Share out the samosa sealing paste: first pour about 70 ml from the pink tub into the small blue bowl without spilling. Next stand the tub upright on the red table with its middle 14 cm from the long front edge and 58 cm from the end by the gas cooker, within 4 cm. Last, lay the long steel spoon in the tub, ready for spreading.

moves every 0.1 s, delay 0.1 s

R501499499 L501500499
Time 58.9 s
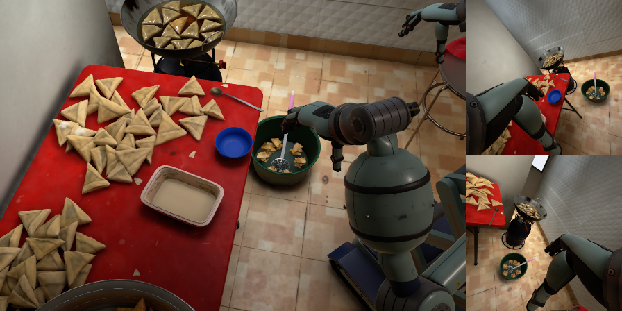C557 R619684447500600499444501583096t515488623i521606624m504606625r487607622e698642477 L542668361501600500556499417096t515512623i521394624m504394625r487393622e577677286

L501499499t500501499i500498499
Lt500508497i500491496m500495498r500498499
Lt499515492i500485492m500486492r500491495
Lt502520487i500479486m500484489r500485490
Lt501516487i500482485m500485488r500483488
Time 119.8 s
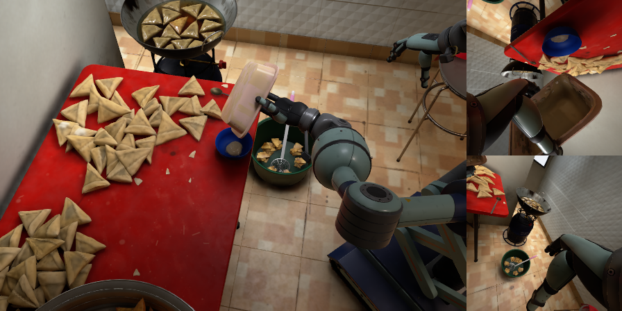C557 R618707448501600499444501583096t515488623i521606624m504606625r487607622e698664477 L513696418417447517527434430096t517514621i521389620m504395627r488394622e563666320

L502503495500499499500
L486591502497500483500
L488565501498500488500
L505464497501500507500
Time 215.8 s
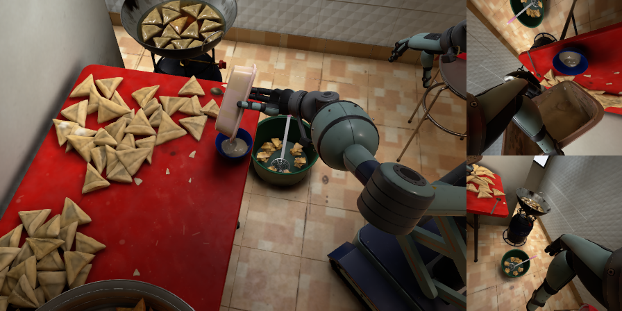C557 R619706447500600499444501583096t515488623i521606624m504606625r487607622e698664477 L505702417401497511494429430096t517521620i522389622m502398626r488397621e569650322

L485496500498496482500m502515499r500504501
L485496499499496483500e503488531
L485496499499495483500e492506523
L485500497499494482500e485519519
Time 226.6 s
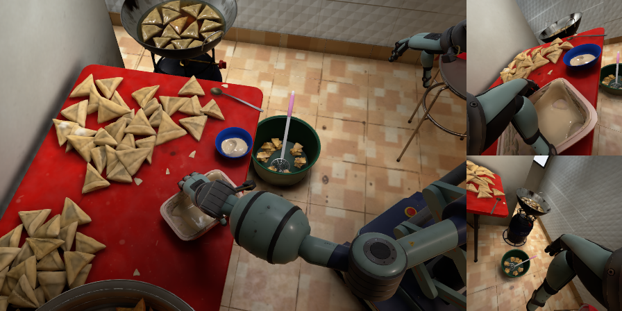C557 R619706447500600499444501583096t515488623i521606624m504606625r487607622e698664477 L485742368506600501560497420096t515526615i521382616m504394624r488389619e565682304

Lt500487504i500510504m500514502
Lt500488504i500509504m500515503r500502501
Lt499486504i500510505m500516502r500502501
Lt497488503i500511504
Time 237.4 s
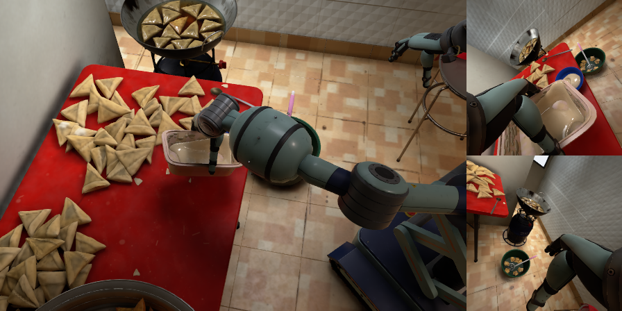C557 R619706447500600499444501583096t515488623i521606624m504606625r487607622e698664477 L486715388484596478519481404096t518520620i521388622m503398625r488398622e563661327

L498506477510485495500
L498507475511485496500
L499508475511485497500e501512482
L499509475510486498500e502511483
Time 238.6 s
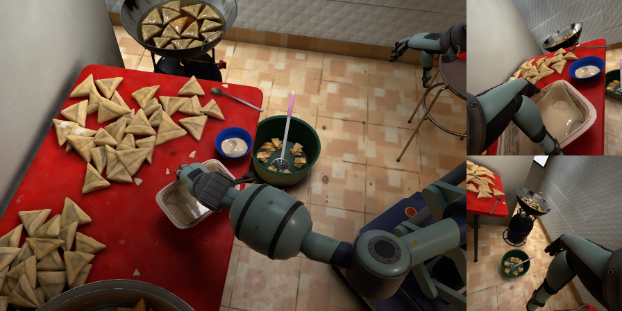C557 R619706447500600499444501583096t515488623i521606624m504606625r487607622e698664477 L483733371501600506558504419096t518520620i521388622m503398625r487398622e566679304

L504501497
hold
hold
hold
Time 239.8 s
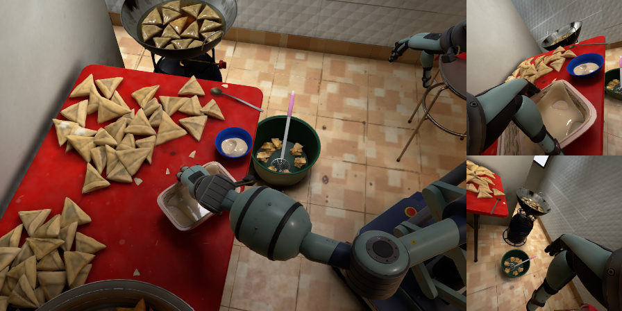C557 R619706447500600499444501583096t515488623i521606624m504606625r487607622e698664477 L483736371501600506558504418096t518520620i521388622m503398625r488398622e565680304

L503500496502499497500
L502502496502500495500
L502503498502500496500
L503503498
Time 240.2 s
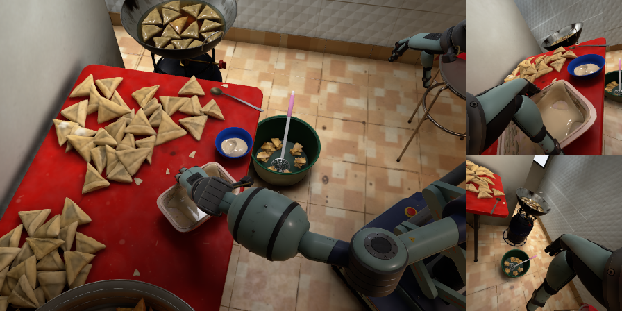C557 R619706447500600499444501583096t515488623i521606624m504606625r487607622e698664477 L482737371505600508558504419096t518520620i521388622m503398625r487398622e565679306

L504503497
L504502497
L504503498
L504503498
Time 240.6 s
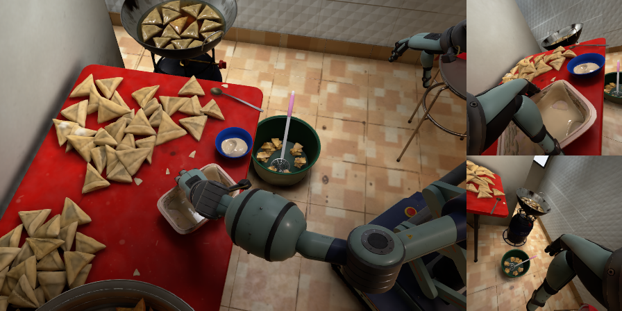C557 R619706447500600499444501583096t515488623i521606624m504606625r487607622e698664477 L482739371506599509559504419096t518520620i521388622m503398625r487398622e564680307

L504503497
L504503497
L504497497
hold
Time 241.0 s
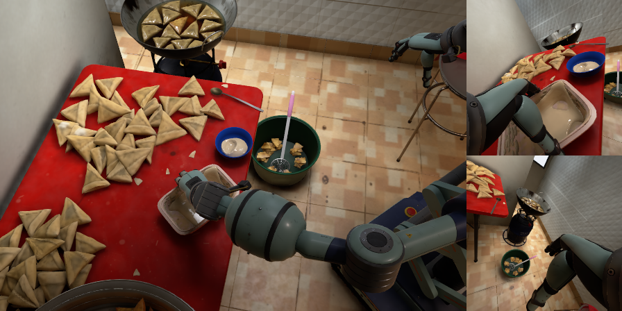C557 R619706447500600499444501583096t515488623i521606624m504606625r487607622e698664477 L482740371506599509558504419096t518520620i521388621m503398625r487398622e564680307

hold
hold
hold
R501499499
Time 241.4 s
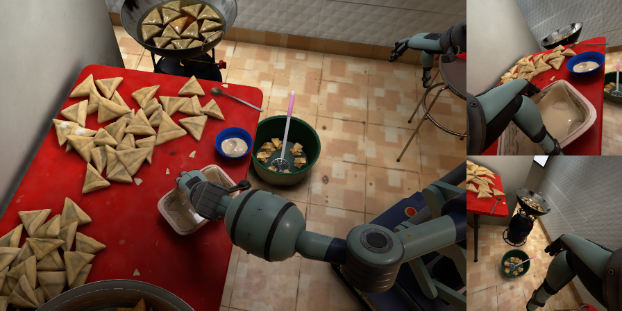C557 R619706447500600499444501583096t515488623i521606624m504606625r487607622e698664477 L482740371506599509558503419096t518520620i521388622m503398625r487398622e564680307

Lt499480506i500513505m500509501r500502500
Lt499500500i500501500m500501500r500500501
Lt500501500i500501500m500499500r500499500
Li500501500
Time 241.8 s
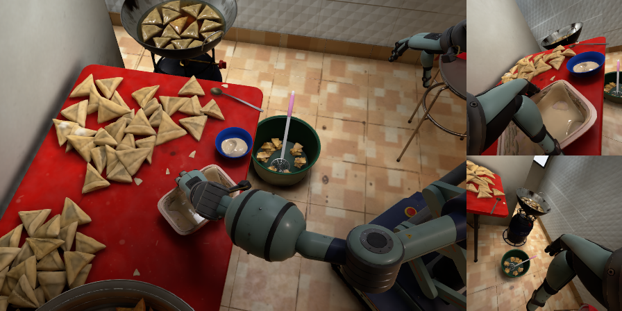C557 R619706447500600499444501583096t515488623i521606624m504606625r487607622e698664477 L482740371506599509558504419096t519523619i521385620m503397625r487397622e564680307

Lt500497501i500499499m500499500r500499500
Lt500498501i500496498r500499500
Lt499501498i500493495m500496499r500495499
Lt497503496i500493494m501489495r500491495
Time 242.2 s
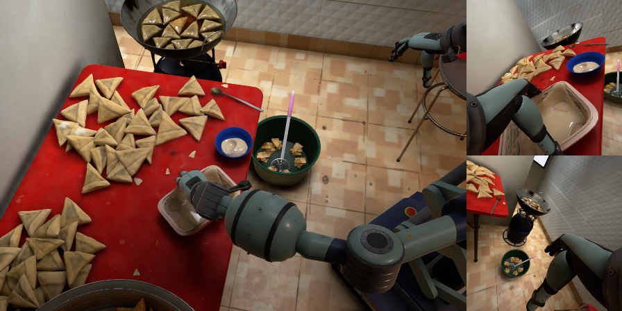C557 R619706447500600499444501583096t515488623i521606624m504606625r487607622e698664477 L482740371506599509558504419096t519524618i521385620m503395625r487395622e564680307

Lt498504494i500492491m501486492r501487493
Lt494506494i500492491m501485490r500488492
Lt498506495i500492492m500489492r500490493
Lt502507494i500493495m500490492r500490492
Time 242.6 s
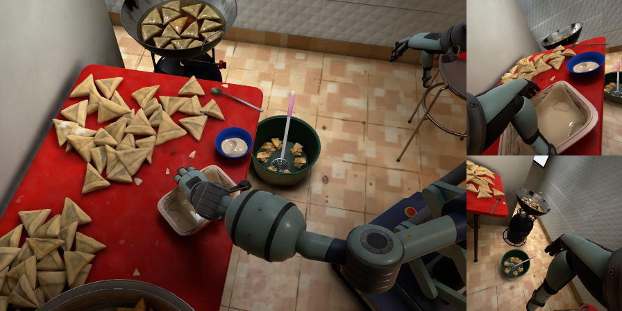C557 R619706447500600499444501583096t515488623i521606624m504606625r487607622e698664477 L482740371506599509558504419096t514529613i521377612m504381617r488382615e564680307

Lt502504496r500492493
Li500499500r500494495
hold
hold
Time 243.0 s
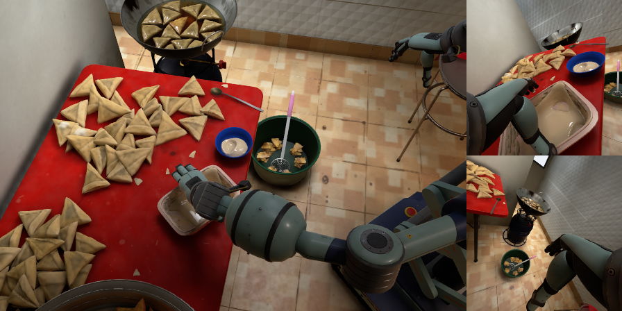C557 R619706447500600499444501583096t515488623i521606624m504606625r487607622e698664477 L482740371506599509558504419096t515535607i521370607m504371610r487372606e564680307

L504499496
L504499494499499501500
L505500492498498501500
L506500491498498501500
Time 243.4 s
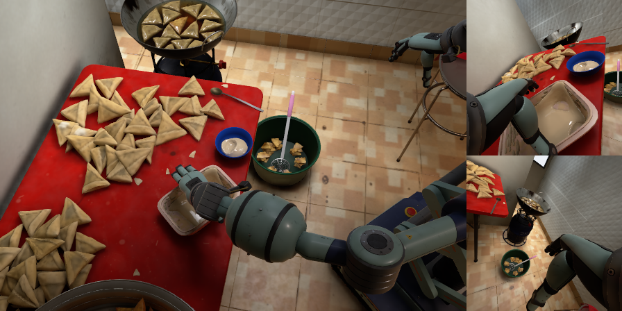C557 R619706447500600499444501583096t515488623i521606624m504606625r487607622e698664477 L482740370505600508559503419096t515535607i521371608m504371609r487371606e564680306

L506501491498498501500
L506500493
hold
L505498496500499500500
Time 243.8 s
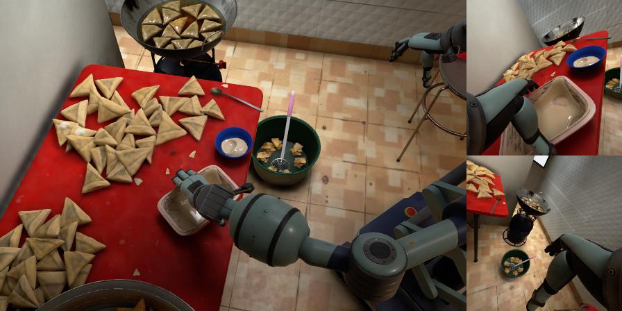C557 R619706447500600499444501583096t515488623i521606624m504606625r487607622e698664477 L483742368504600506561502421096t515535607i521371608m504371609r487371606e565682304

hold
hold
Lt500499501i500503502m500502501r500502501
Lt500496505i500506505m500506505r500505504
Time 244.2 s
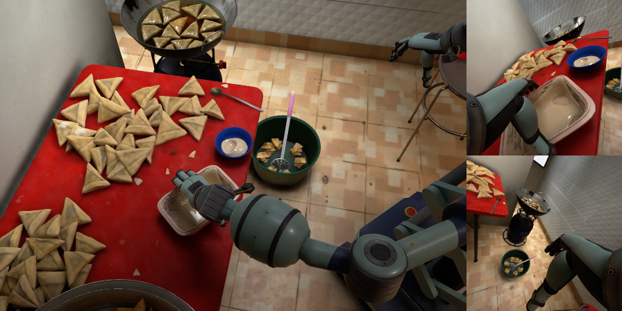C557 R619706447500600499444501583096t515488623i521606624m504606625r487607622e698664477 L483742368504600506561502421096t515535607i521371608m504371609r487371606e566682304

Lt500492507i500509507m500509507r500508507
Lt500489508i500511508m500510508r500510508
Lt500490507i500511508m500511508r500511508
Lt500493504i500499498m500511507r500511507
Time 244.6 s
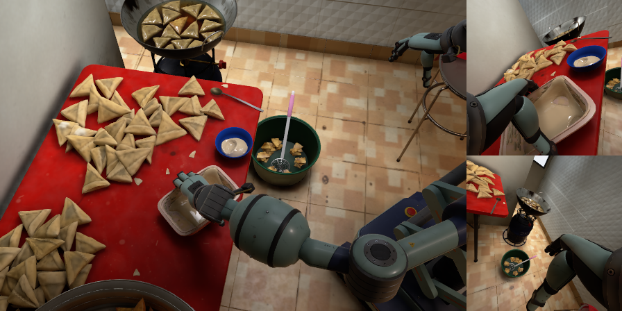C557 R619706447500600499444501583096t515488623i521606624m504606625r487607622e698664477 L483742368504600506561502421096t515528614i521379615m504379616r487378612e566682304

Lt500504498i500497497m500511506r500511507
Lt500509493m500511504r500501500
Lt499501499i500506504m500499499r500501500
Lt500488505i500512506m500498498r500502501
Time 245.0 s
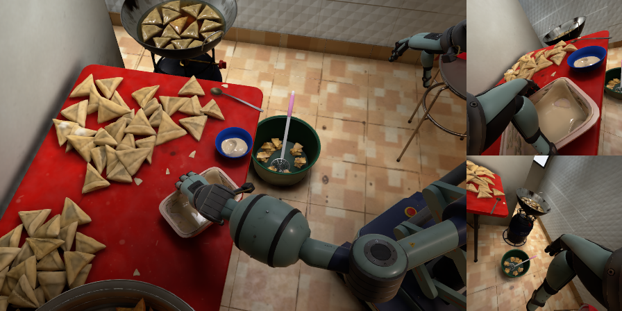C557 R619706447500600499444501583096t515488623i521606624m504606625r487607622e698664477 L483741368504600506561502421096t516529614i521378614m504392624r487389619e566682304

Lt500478510i500515507m500500499r500502501
Lt500490504i500507503
Lt500494502i500507504m500505502r500503501
Lt500494502i500509504m500505502
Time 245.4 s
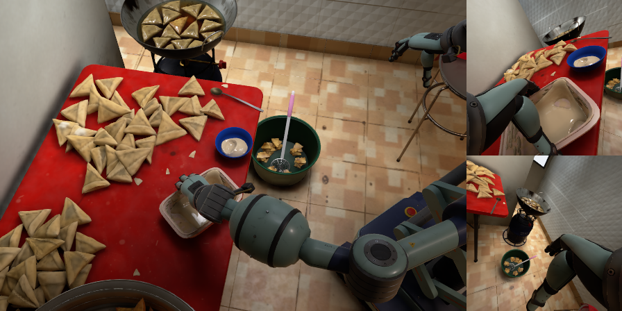C557 R619706447500600499444501583096t515488623i521606624m504606625r487607622e698664477 L483741368504600506561502421096t515519619i521388619m504391623r487390619e566682304

Lt500492503i500511505m500506502r500501500
Lt500490503i500513505m500506502r500501500
Lt499490503i499514505m500506502
Lt499490502i499516505m500507501
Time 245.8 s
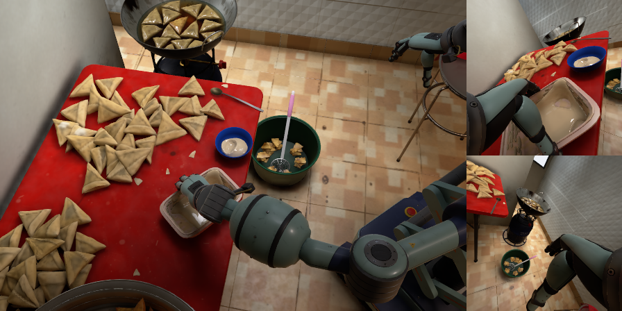C557 R619706447500600499444501583096t515488623i521606624m504606625r487607622e698664477 L483741368504600506561502421096t516516620i521387620m504393624r488391620e566682303

Lt498490502m500508501
Lt498489502i500517505m500509501
Li500517505r500502501
Lt498488502i500518505m500510501
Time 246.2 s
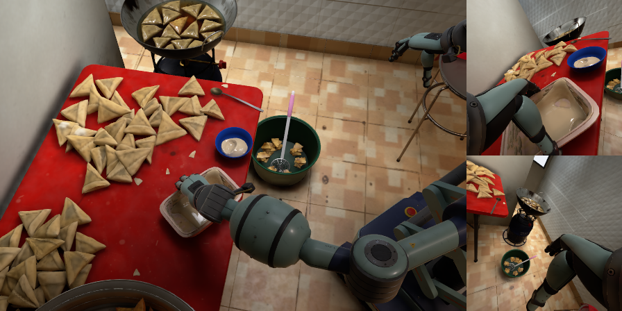C557 R619706447500600499444501583096t515488623i521606624m504606625r487607622e698664477 L483741368504600506561502421096t516514621i521388620m504393625r488391620e566682303

Lt498487503r500503501
Lt498486503i499519505r500504501
Lt498485503m500511501
Lt498484503r500510503
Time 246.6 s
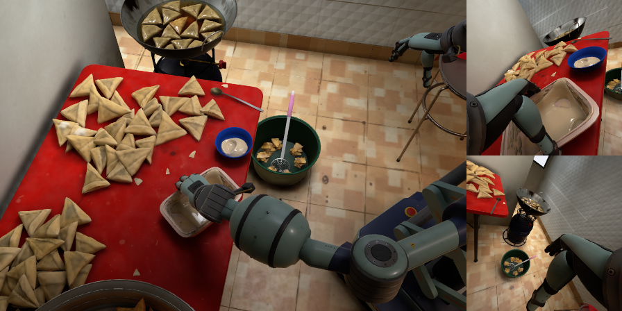C557 R619706447500600499444501583096t515488623i521606624m504606625r487607622e698664477 L483741368504600506561503421096t516514621i521389621m504394625r488392620e566682303

hold
L505498496
L505494496
L505486496
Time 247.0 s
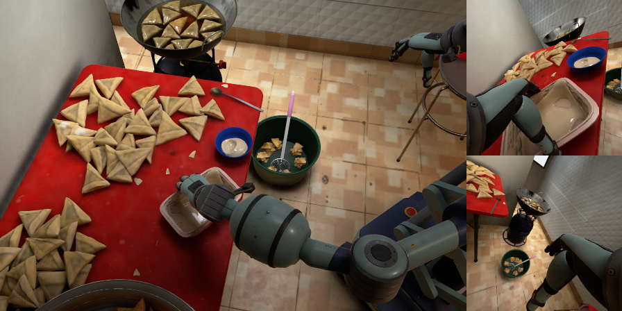C557 R619706447500600499444501583096t515488623i521606624m504606625r487607622e698664477 L483741368504600506561502421096t516514621i520390621m504394625r487394621e566682303

L504476497
L505466497t496484503i500518505m501510501r501507502
L505462497
L505469496
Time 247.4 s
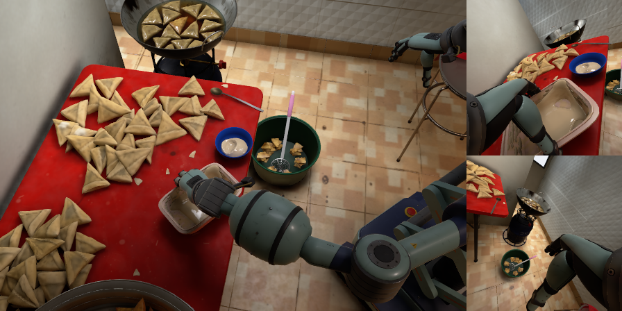C557 R619706447500600499444501583096t515488623i521606624m504606625r487607622e698664477 L483733368504600506561502421096t516514621i520390621m504395625r487395621e566681303

L505479496
L504489497
L504494497t495484503
hold
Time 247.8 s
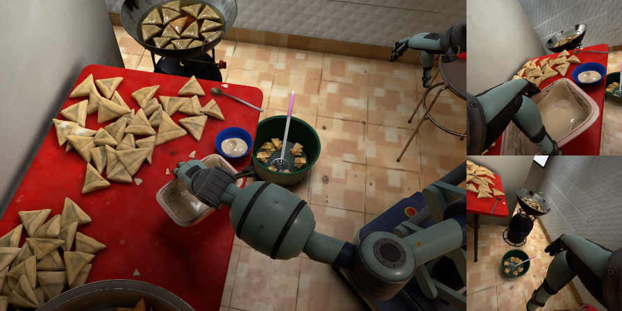C557 R619706447500600499444501583096t515488623i521606624m504606625r487607622e698664477 L483724368504600506561502421096t516514621i521390621m504395625r487394621e566678303

hold
hold
hold
L504498498500502500500
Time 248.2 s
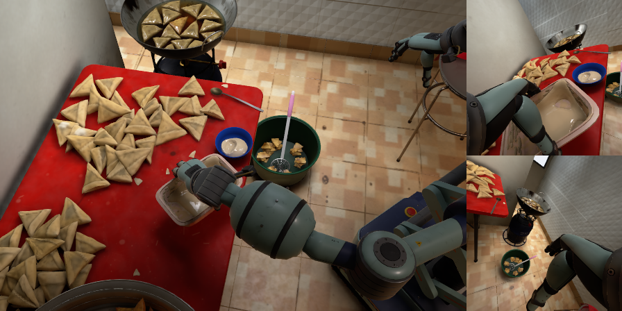C557 R619706447500600499444501583096t515488623i521606624m504606625r487607622e698664477 L483724368504600506561502421096t515515621i521390621m504395625r487394621e566677303

L504498500500504501500
L505496503499508502500t496485503r501508502
L505495506498512502500
L505494508498516502500
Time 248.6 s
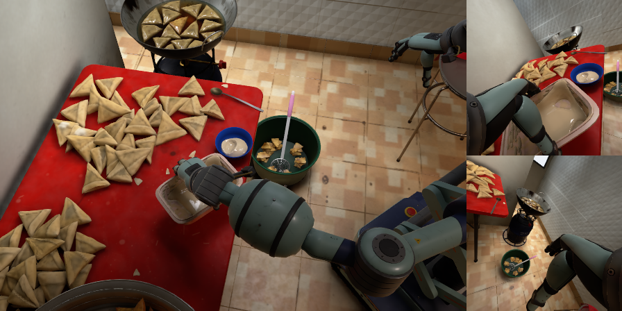C557 R619706447500600499444501583096t515488623i521606624m504606625r487607622e698664477 L483724369504600505556502417096t515515621i521390621m504395625r488394621e566676305

L505495511498518502500
L505494512498519502500
L505494512497518502500
L506493513496518503500t497485503i499517505
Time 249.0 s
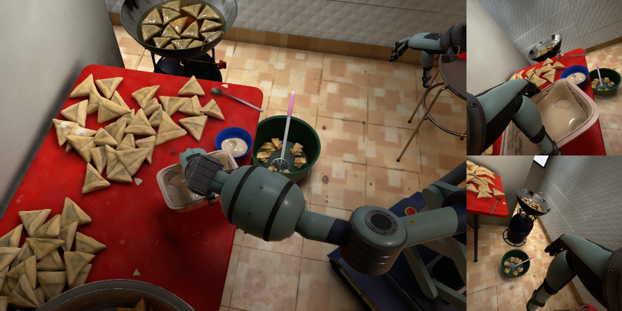C557 R619706447500600499444501583096t515488623i521606624m504606625r487607622e698664477 L484722374501600501534500406096t515515621i521391621m504395625r488394621e563672314

L506492513495518504500
L507491514495517506500
L508491514494516506500
L508490514493516506500
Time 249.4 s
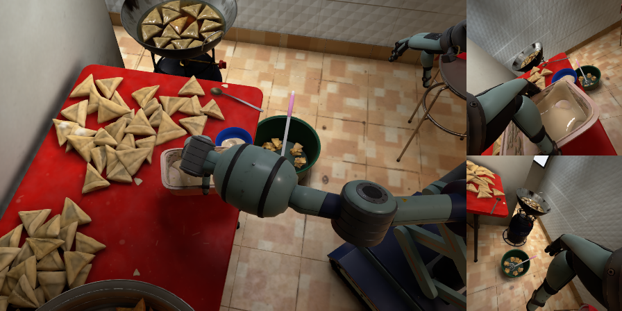C557 R619706447500600499444501583096t515488623i521606624m504606625r487607622e698664477 L484720380495600494508495400096t515515621i521390621m504395625r488394621e561669324

L508490515493517507500
L508491515493516507500
L508491515493516508500t498485503r500509502
L508491514494515509500
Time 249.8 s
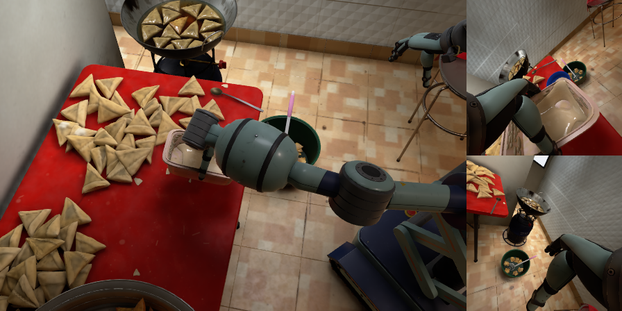C557 R619706447500600499444501583096t515488623i521606624m504606625r487607622e698664477 L486716387483598487484484402096t515515621i521390621m504395625r488394621e561666333

L509490515494514510500
L509490514494513511500
L509490515495513512500
L508491515496513513500
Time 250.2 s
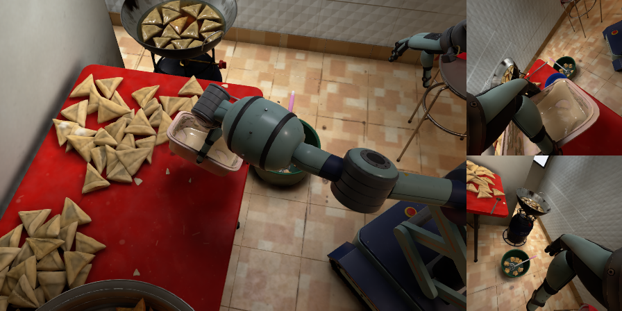C557 R619706447500600499444501583096t515488623i521606624m504606625r487607622e698664477 L487713394466593483467472410096t516515621i521390621m504395625r487395621e562662336

L508492515496513514500
L508492515495513514500e504490514
L509492515495513513500e504490515
L508493515496511514500e503492513
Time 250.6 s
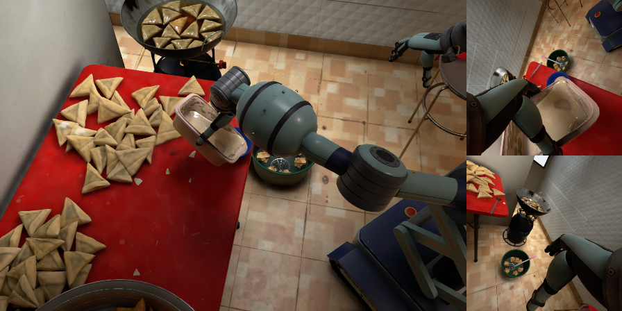C557 R619706447500600499444501583096t515488623i521606624m504606625r487607622e698664477 L489710401446583486457458420096t516515621i521390621m504395625r487395621e564657335

L507496515497510515500e503493510
L507497516499510516500
L507498517499510516500r501510503
L508500516499509517500
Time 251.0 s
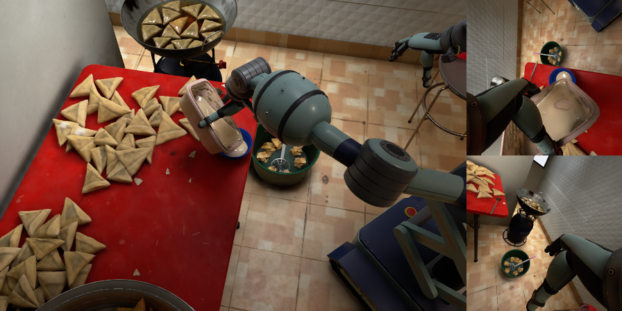C557 R619706447500600499444501583096t515488623i521606624m504606625r487607622e698663477 L490707409427568492456445429096t516515621i521390621m504395625r487395621e566652334

L507500515499508517500
L508500513500507517500r501508502
L510499510500507518500
L513499505501506518500
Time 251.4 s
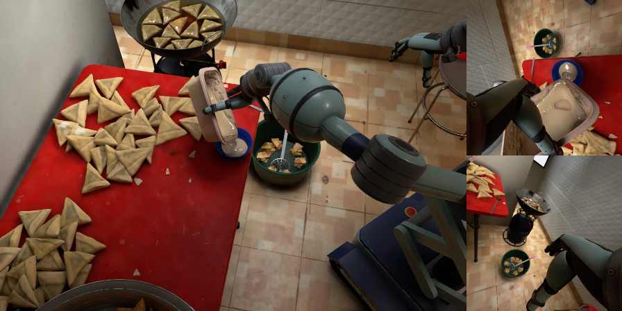C557 R619706447500600499444501583096t515488623i521606624m504606625r487607622e698664477 L492707417412548501463434435096t516515621i521390621m504395625r487395622e568648333

L515499501501505518500
L515500498501504517500
L515501498501504516500
L513501497502504515500e489518495
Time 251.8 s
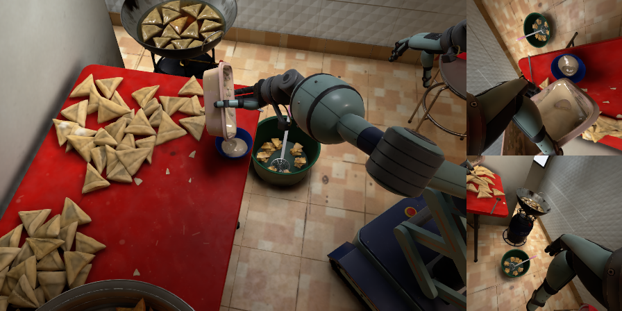C557 R619706447500600499444501583096t515488623i521606624m504606625r487607622e698664477 L497706419403524508476426437096t516515621i521390621m504395625r488395622e572642332

L512499497502503514500t495485503m500510502r501509502e487524494
L509498497502502511500
L506497498501501508500
L504497499500501505500
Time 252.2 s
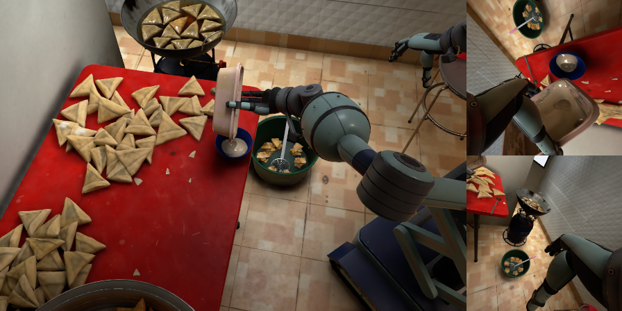C557 R619706447500600499444501583096t515488623i521606624m504606625r487607622e698664477 L502707419401505513488424436096t516515621i521390621m504395626r488395622e568650325

hold
hold
hold
hold
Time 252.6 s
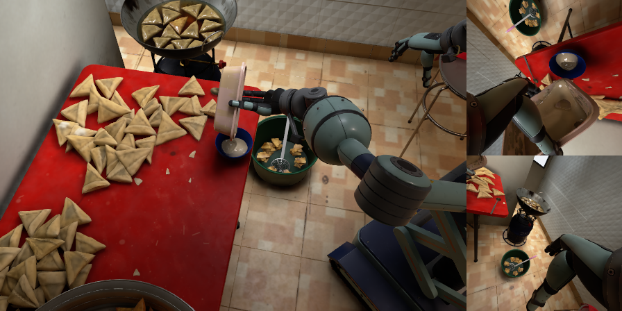C557 R619706447500600499444501583096t515488623i521606624m504606625r487607622e698664477 L503706419401501514490424436096t516516621i521390621m504395626r488395622e568651325

L500498497
hold
L500498497
hold
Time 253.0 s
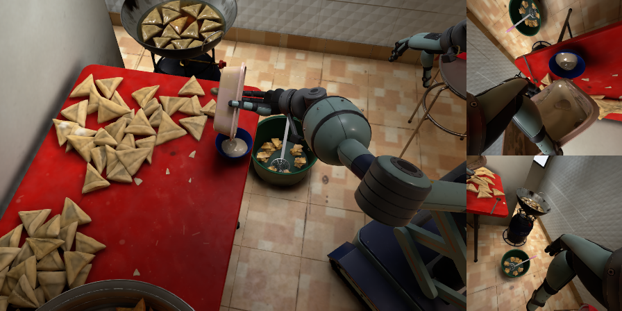C557 R619706447500600499444501583096t515488623i521606624m504606625r487607622e698664477 L502706419401501514490424436096t516516621i521390621m504395626r488395622e568651324

hold
hold
hold
hold
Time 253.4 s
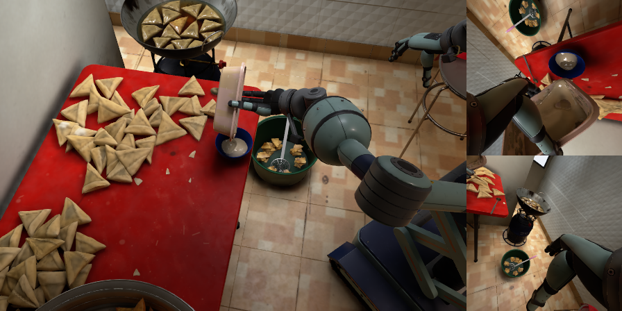C557 R619706447500600499444501583096t515488623i521606624m504606625r487607622e698664477 L502706419401501514490424436096t516516621i521390621m504395626r488395622e568651324

L510439497502500512500t494485503i501517505m501510501e505492496
L519383496504500523500e516476487
L513433496503500513500e508485499
L495548499498499491500
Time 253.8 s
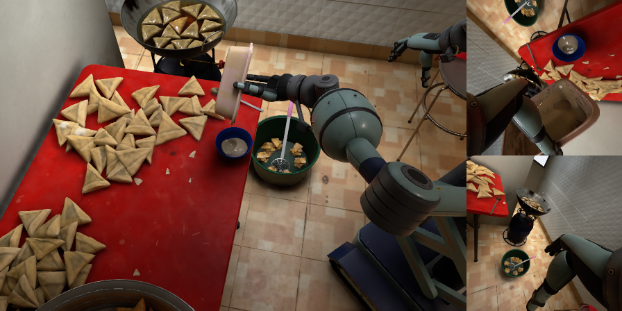C557 R618706447501600499444501583096t515488623i521606624m504606625r487607622e698664477 L505683419402485514502425434096t515516621i521390622m505395626r488395622e571647319

L486577499497499485500
L499485498501500503500
L515414496503501517500e514477497
L510477496501500504500e500496510
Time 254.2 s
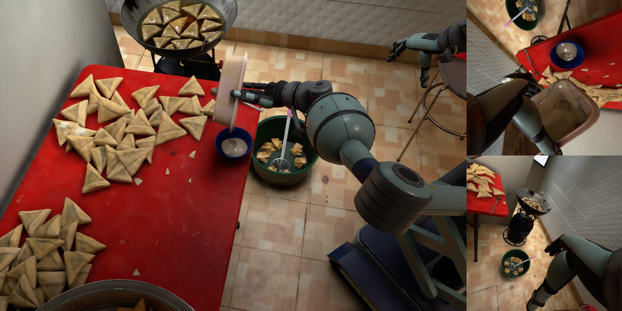C557 R617707448501600499444501583096t515488623i521606624m504606625r487607622e698664477 L503692419401491513498424435096t515516621i522390622m505395626r488395622e570649320

L491577499498499484500t497484503i499516504e483517530
L487552500498499491500e488511521
L505442499501500512500e509484500
L516426496e511481499
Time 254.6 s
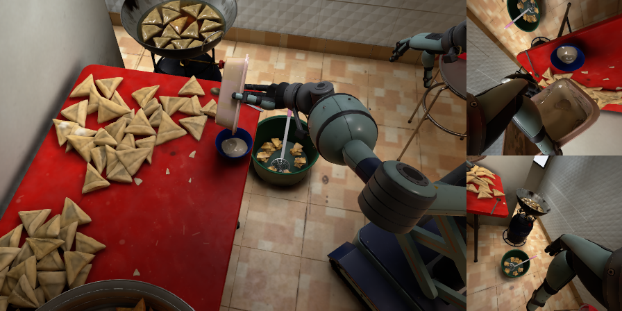C557 R618706447501600499444501583096t515488623i521606624m504606625r487607622e698664477 L503698419401495513496424435096t516516621i522390621m505395626r488395622e569651321

L505522495500500495500
L486583498497500484500
L491512499499500498500
L511420499502500516500
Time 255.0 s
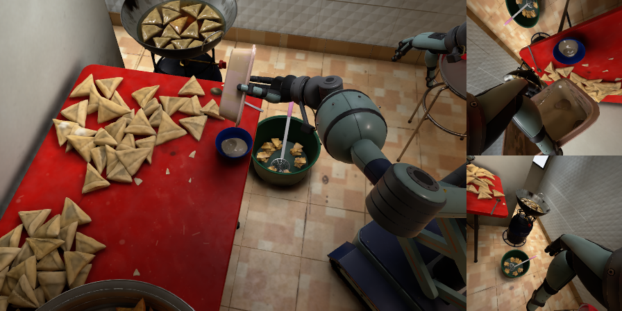C557 R620705446500600500444500583096t515488623i521606624m504606625r487607622e698664477 L505696418401494513496424435096t516515621i521390621m505395626r488395622e569651321

L514456496502500508500e504489506
L497563496499500487500e483517526
L485568498498499487500e484518523
R493504502 L499466499500500508500e505490505
